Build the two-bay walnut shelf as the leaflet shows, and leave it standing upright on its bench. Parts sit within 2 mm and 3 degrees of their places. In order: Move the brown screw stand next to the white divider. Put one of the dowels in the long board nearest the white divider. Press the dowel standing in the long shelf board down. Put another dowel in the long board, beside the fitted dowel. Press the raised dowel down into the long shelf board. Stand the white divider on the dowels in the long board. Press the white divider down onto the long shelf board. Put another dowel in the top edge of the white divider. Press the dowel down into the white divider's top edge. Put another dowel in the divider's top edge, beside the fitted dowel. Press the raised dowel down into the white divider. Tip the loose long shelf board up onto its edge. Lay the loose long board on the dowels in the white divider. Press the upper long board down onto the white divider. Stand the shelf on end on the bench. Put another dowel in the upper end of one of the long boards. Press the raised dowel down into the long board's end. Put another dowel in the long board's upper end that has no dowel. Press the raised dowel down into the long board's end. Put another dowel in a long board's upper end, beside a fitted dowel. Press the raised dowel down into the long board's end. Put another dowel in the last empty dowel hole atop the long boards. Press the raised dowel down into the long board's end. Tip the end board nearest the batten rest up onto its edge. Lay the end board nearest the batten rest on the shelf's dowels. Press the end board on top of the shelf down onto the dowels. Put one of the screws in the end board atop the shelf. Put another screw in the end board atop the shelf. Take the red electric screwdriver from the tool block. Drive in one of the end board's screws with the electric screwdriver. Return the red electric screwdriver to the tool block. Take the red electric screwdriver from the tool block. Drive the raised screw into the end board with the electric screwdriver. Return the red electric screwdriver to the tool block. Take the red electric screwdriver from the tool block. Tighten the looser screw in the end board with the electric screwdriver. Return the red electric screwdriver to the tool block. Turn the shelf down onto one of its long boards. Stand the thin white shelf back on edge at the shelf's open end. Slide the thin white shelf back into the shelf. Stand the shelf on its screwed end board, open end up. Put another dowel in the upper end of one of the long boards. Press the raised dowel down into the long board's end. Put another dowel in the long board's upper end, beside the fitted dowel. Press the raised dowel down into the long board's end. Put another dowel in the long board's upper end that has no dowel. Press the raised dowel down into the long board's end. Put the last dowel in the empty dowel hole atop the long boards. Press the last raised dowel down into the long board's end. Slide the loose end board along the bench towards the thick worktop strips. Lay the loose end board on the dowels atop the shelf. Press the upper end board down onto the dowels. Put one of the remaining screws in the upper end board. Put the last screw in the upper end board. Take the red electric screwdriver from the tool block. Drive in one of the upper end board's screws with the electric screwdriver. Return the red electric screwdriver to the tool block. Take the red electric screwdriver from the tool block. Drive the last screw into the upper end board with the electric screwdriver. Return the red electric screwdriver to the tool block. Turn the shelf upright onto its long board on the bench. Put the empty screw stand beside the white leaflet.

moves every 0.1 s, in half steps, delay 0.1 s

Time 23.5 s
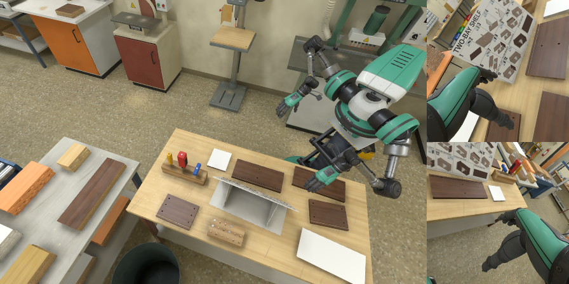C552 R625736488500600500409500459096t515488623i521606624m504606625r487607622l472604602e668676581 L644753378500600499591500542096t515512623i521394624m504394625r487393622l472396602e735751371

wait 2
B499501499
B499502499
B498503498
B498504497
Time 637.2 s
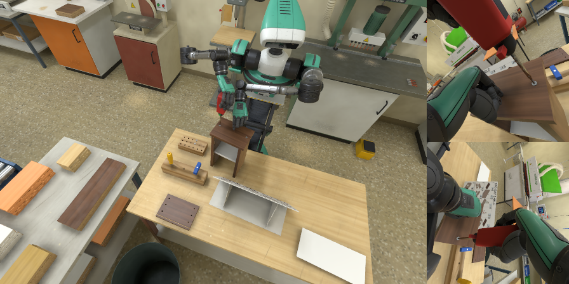C552 R519680445471591471567498426037t512521624i523571625m503575625r487562621l473566609e472673535 L538717439495594467507534594000t521456580i517449625m506456575r490460566l478461560e620662450

hold
R491514489
R491516489
hold
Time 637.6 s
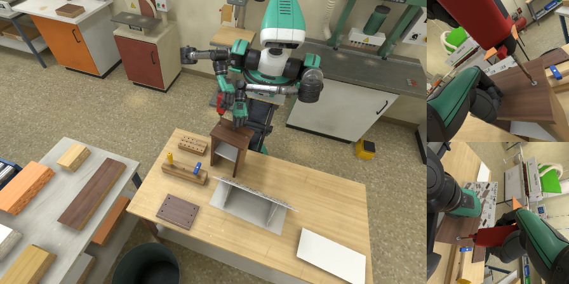C552 R519680445471591471567498426037t512521624i523571625m503575625r487562621l473566609e472673535 L538717439495594467507534594000t521456580i517449625m506456575r490460566l478461560e620662450

hold
hold
hold
hold
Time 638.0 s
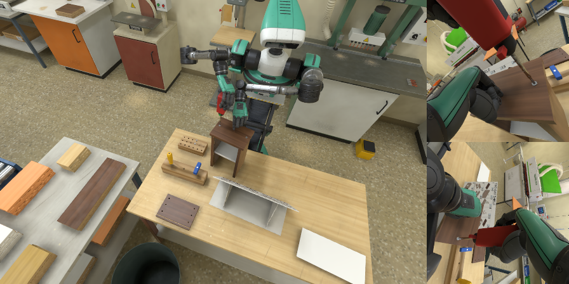C552 R519680445471591471567498426037t512521624i523571625m503575625r487562621l473566609e472673535 L538717439495594467507534594000t521456580i517449625m506456575r490460566l478461560e620662450

Li499491502
hold
hold
hold
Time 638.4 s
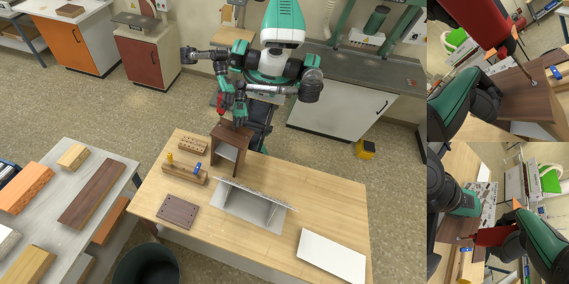C552 R519680445471591471567498426037t512521624i523571625m503575625r487562621l473566609e472673535 L538717439495594467507534594000t521456580i517449625m506456575r490460566l478461560e620662450

hold
hold
hold
hold
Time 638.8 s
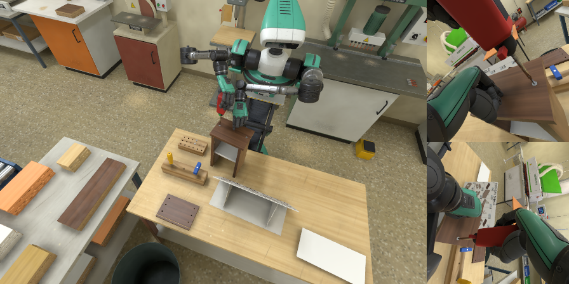C552 R519681445471591471567498426037t512521624i523571625m503575625r487562621l473566609e472673535 L538717439495594467507534594000t521456580i517449625m506456575r490460566l478461560e620662450

Ri497469488m502475490
hold
Ri499470489
Ri503472491m502476491
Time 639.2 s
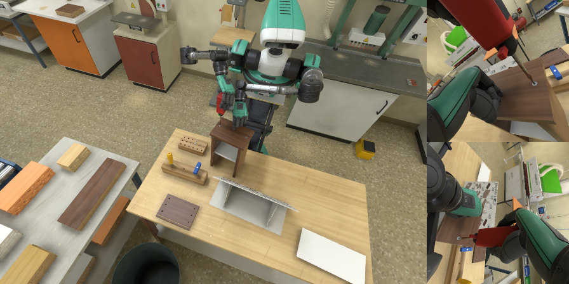C552 R519681445471591472567499426037t512521624i518571625m503575625r487562621l473566609e472674535 L538717439495594467507534594000t521456580i517449625m506456575r490460566l478461560e620662450

Ri502471490
Ri498469489m501475491
hold
Ri497467488r500499499
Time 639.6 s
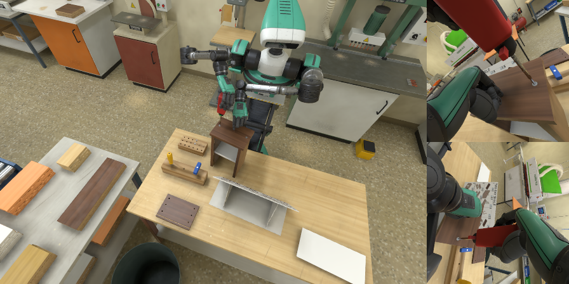C552 R520681445471591471568498426036t511522624i523572625m503573625r487563621l473566609e471674535 L538717439495594467507534594000t521456580i517449625m506456575r490460566l478461560e620662450

hold
Ri499467488r500498499 Li498491501
Ri500468489m503478491r501497499
hold
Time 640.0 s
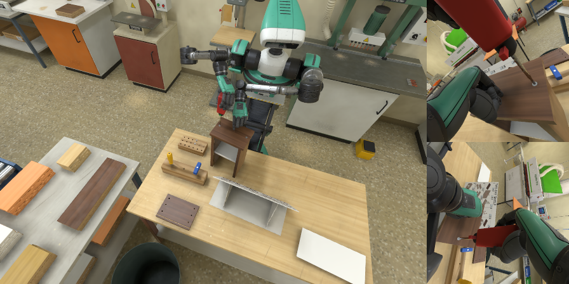C552 R519681445471592472568499426036t511522624i521573625m502573625r487561620l473566609e472674535 L538717439495594467507534594000t521456580i517449625m506456575r490460566l478461560e620662450

Ri499467488r500499500
Ri501468489r500501501
hold
Ri500467488r500503501
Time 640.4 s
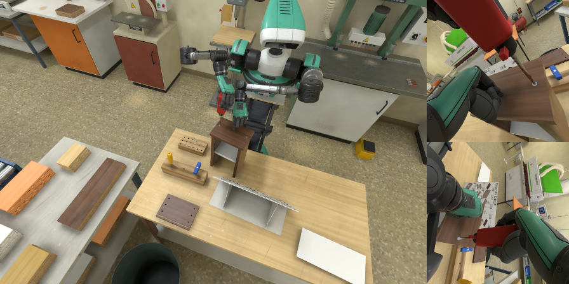C552 R519681445471592472567499426034t512523623i525574625m503570624r488561621l473566609e472674535 L538717439495594467507534594000t521456580i517449625m506456575r490460566l478461560e620662450

Rt518551471i495463486m502481492r500501500
Rt518550472i492461485m501484494
Ri491460484r500497499
Ri492462486m501484493
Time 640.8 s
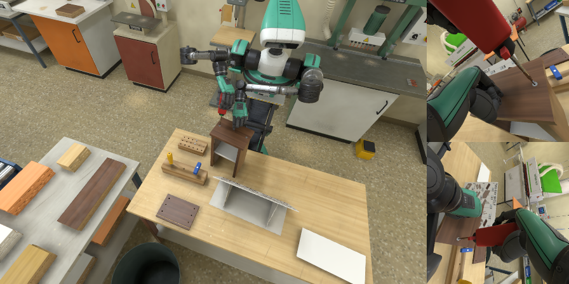C552 R519681445472592472568498426031t510526623i528576625m503568624r488562621l473566609e471674535 L538717439495594467507534594000t521456580i517450625m506456575r490460566l478461560e620662450

hold
R491512491m502483493r500502501
Ri493459484r500504501
Ri493460485m501484493r500503501
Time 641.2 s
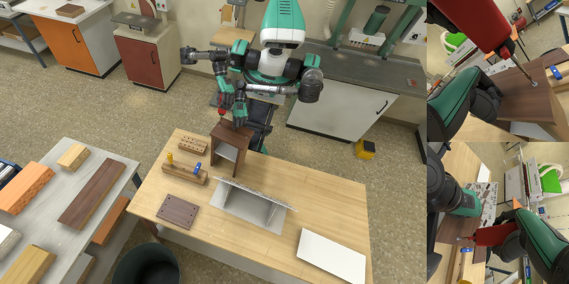C552 R519681445472592472567498426031t510526623i527576625m504568624r488562621l473566609e471674535 L538717439495594467507534594000t521456580i517450625m506456575r490460566l478461560e620662450

Ri493461486r500499500
Ri494461486r500496499
Li498490502
Rr500503501
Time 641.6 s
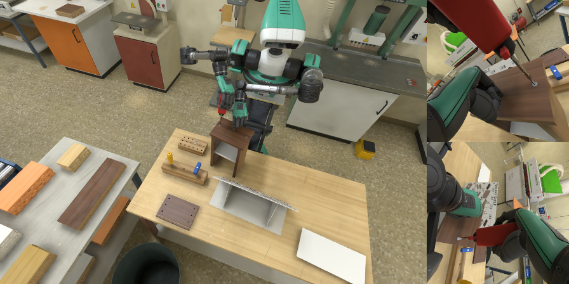C552 R519681445472592472567498426031t511526623i527577625m503568624r488560620l473566609e471674535 L538717439495594467507534594000t521456580i517450625m506456575r490460566l478461560e620662450

Rt519548473i493458484m502485494
hold
Rr500499499
Rr500497499
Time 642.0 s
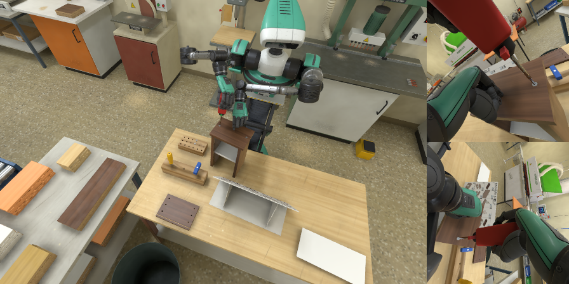C552 R519681445471592472567498426031t511526623i527577625m503568624r488564622l473566609e471674535 L538717439495594467507534594000t521456580i517449625m506456575r490460566l478461560e620662450

Ri494459485r500496499
hold
Ri494461486r500502500
R491512489i495461487r500505501
hold
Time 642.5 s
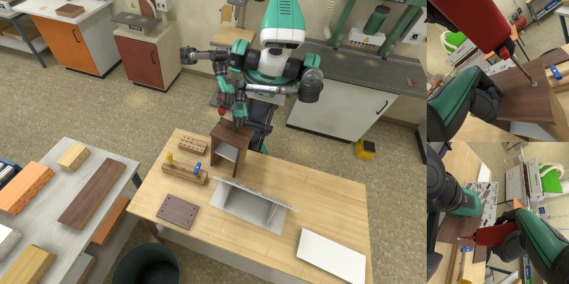C552 R519681445471592472567499426032t511526623i526577625m503568624r488562621l473566609e471674535 L538717439495594467507534594000t521456580i517449625m506456575r490460566l478461560e620662450

Ri493458484r500495499
hold
hold
R493508491m501486495r500505501
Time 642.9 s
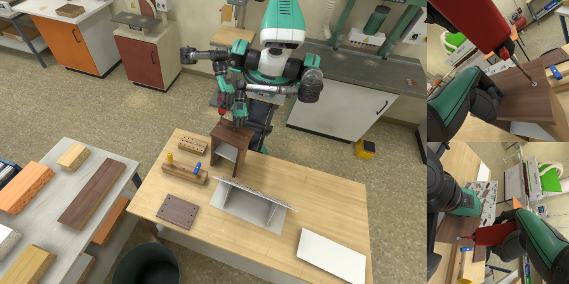C552 R519681445471591472567498426031t512526623i528577625m504567624r488559620l473566609e471674535 L538717439495594467507534594000t521456580i517449625m506456575r490460566l478461560e620662450

R493504489
R495504489
Rr500496499
Rr501494498
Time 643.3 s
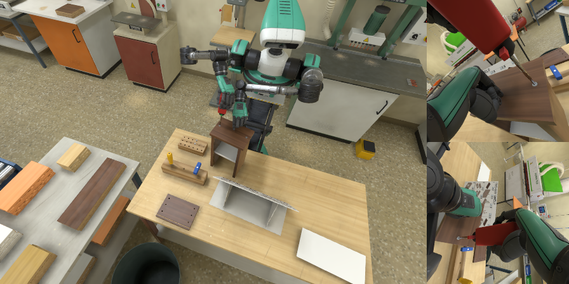C552 R519681445471592473567499426031t512526623i527577625m504567624r488564621l473566609e472673535 L538717439496594467507534594000t521456580i517449625m506456575r490460566l478461560e620662450

hold
Rt518546475i493461487m501488495r500503501
R491504491500502500500t517539481i492465489m501490496
R487504492500498498500t518533486i494469492m501492497
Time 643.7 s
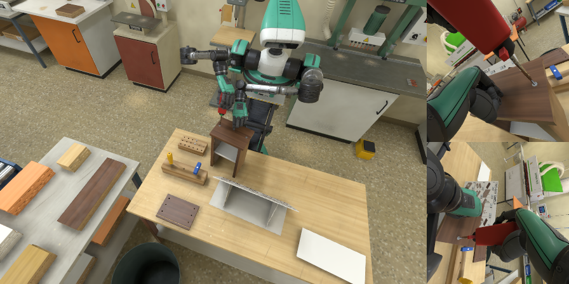C552 R519681445471592472567499426032t512526623i525578626m504567624r488561620l473566609e472674535 L538717439496594467507534594000t521456580i517449625m506456575r490460566l478461560e620662450

R483502492499496496500t517525491i495474494m501494498r500501500
R483502492499496494500t515520494i495477496m502496499
R485502490499496494500t512518495i495478496m501497499
R487502490499496496500t510516496i495480496m501498499
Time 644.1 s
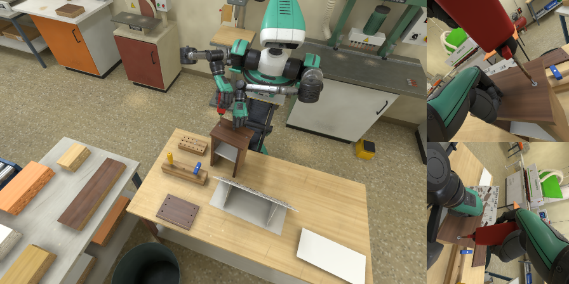C552 R517680446477592470573496431033t515524624i524578626m504567624r488563621l473566609e471675538 L538717439496594467507534594000t521456580i517449625m506456575r490460566l478461560e620662450

R491498491t509515496i495481496m501499499
R495492491t508515497i496482497 Li498490502
R495486489t507514497i496483497m501500500
R495478489m501501500
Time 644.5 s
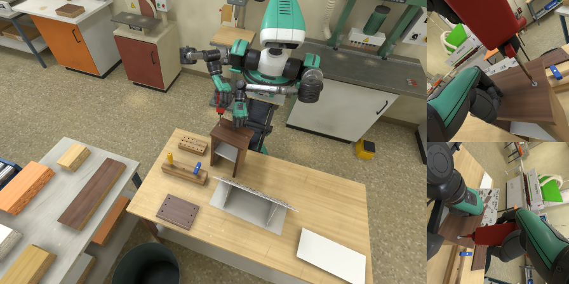C552 R516680446478593469574495433034t516523624i523577626m504566624r488563621l473566609e471675538 L538717439496594467507534594000t521456580i517449625m506456575r490460566l478461560e620662450

R497468490e503484494
R497474492t500514497i498485497e503484494
R495484491t498513497
Rt497513497
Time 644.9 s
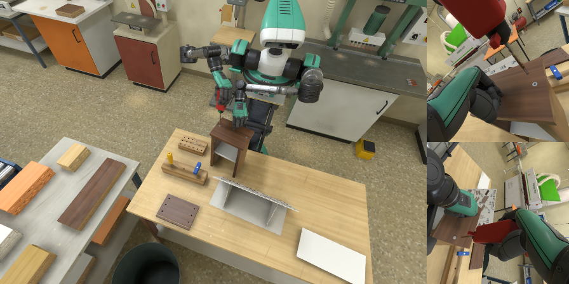C552 R516674446478592468573494432034t522522624i520577626m504566624r488563621l473566609e471672537 L538717439496594467507534594000t521456580i517450625m506456575r490460566l478461560e620662450

Rt497513497
Rt496513498m500502501
hold
Li498489502
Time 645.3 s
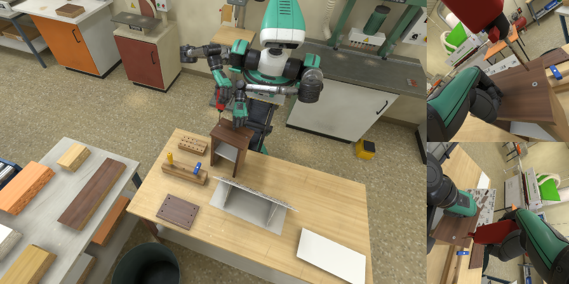C552 R516674446478592469573495432034t519522624i520577626m504566624r488563621l473566609e471672536 L538717439496594467507534594000t521456580i517449625m506456575r490460566l478461560e620662450

R497502490
hold
Rt498513497i500485498
hold
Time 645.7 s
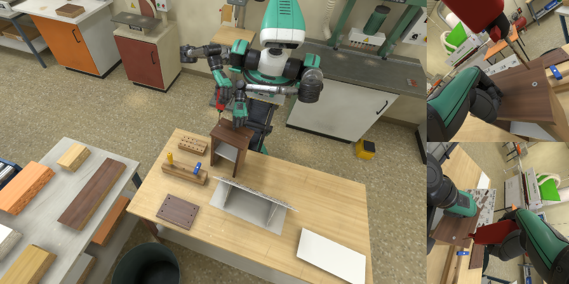C552 R517674446478592469573495432034t519522625i520577626m504566624r488563621l473566609e471672536 L538717439496594467507534594000t521456580i517449625m506456575r490460566l478461560e620662450

hold
R484484482502500498500t498512497i499483497 L499534490
R469468474 L499528492
R443474456504500499500 L499522492
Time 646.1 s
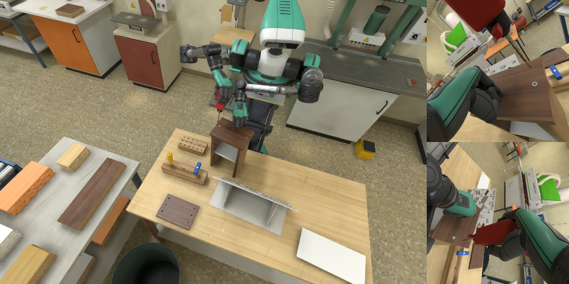C552 R515671445478593469573494432035t517522624i522577626m504567625r488563621l473566609e472671534 L538717440496594467507533594000t521456580i517448626m506456575r490460566l478461560e620662450

R417490439506500499500 L501516494
R404500433506500499500 L501510496i499491501
R402500435504500499500 L501506496i499492501
R404500435504500499500e520486456 Li499493501
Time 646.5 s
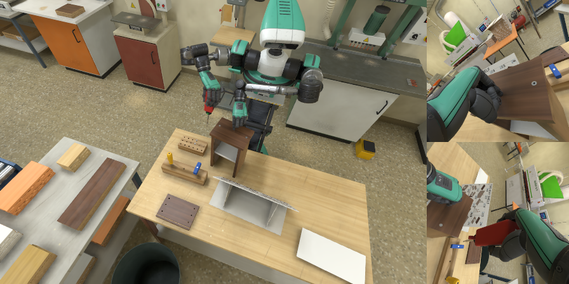C552 R498669433480594473573496432035t516522624i522576626m504567625r488563621l473566609e475671526 L538717440497595468508532595000t521456580i516447626m506456575r490460566l478461560e620662450

R407504437504500499500 L500504498e498510498
R413520442504500499500 Li499494501
R420544447
R437568457502500500500 L502504498
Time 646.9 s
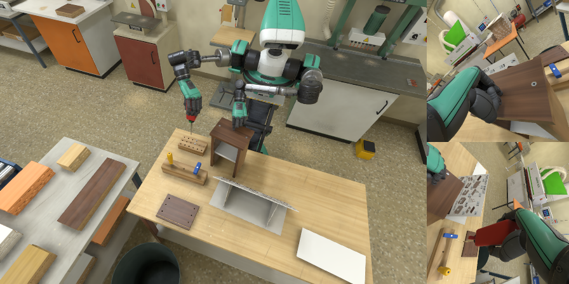C552 R479673421482595476573497432035t515522624i522576626m504567625r488563621l473566609e480669515 L538717439497595469508531595000t521456580i516446626m506456575r490460566l478461560e620663450

R456592470502500500500 Li499496500
R470604482502500500500e492536503 Li500497500
R480608487
R487608492502500500500 Li500498500
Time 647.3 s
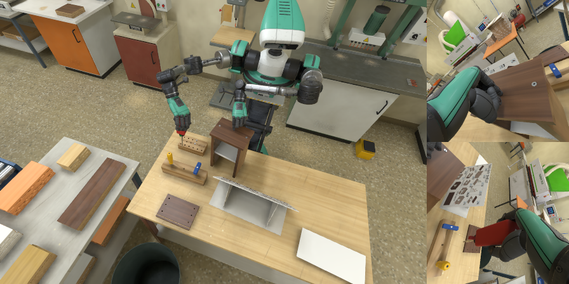C552 R469692415482596478574498432035t515522624i522576626m504567625r488563621l473566609e480676514 L538717439497595469508531595000t521456580i516447626m506456575r490460566l478461560e620663450

R489610492 Li500499500
R489608492
R489606492502500498500 Li500499500
R491590495t501514497m501502501 Li500500499
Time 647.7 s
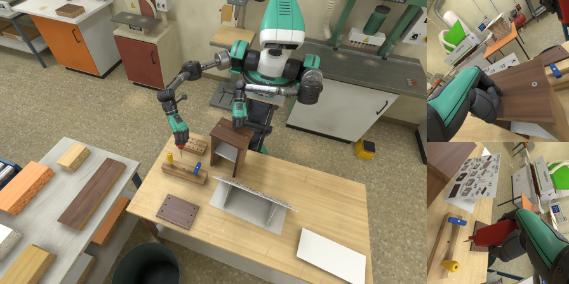C552 R467716413482596479574499432035t515522624i522576626m504567625r488563621l473566609e479686515 L538717439497595469508531595000t521456580i517448626m506456575r490460566l478461560e620663450

R496576497e502524500
R498566498
R500560500
R502554502
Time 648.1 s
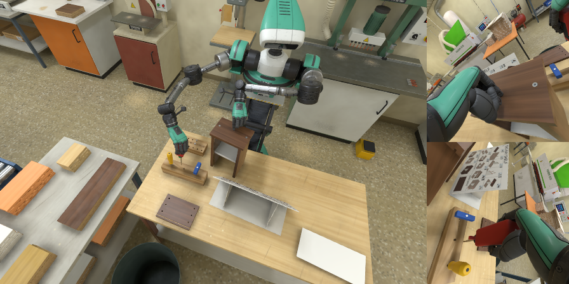C552 R466733412483596480574499432035t515522624i522576626m505568625r488563621l473566609e480692514 L538717439497595469508531595000t521456580i517449625m506456575r490460566l478461560e620662450

R502546502
R500526500 Li500500499
R500508500
hold
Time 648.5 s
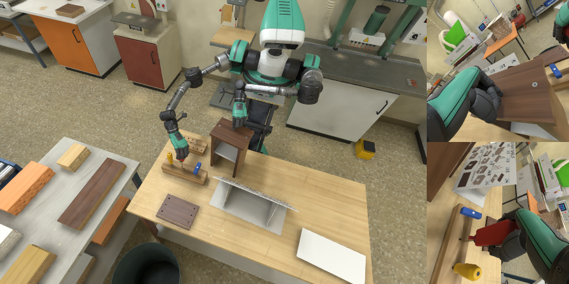C552 R465741412483596480574499432035t515522624i522576626m505568625r488563621l473566609e481694515 L538717439497595469508531595000t521456580i517449625m506456575r490460566l478461560e620662450

hold
hold
hold
R507494507500500498500
R513494512501500496500
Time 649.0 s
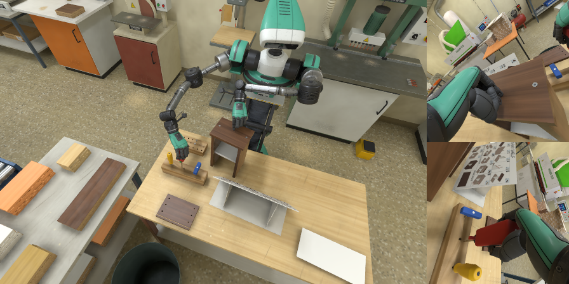C552 R466741413483597480574499432035t515522624i522576626m505568625r488563621l473566609e480694515 L538717439497595469507531595000t521456580i517449625m506456575r490460566l478461560e620662450

R511500511
R505504507500500498500
hold
R502498500
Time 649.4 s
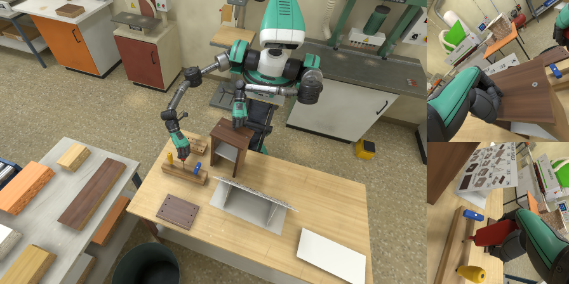C552 R467742414485597480574498432035t515522624i522576626m505568625r488563621l473566609e479695517 L538717439497595469508531595000t521456580i517449625m506456575r490460566l478461560e620662450

hold
hold
hold
hold
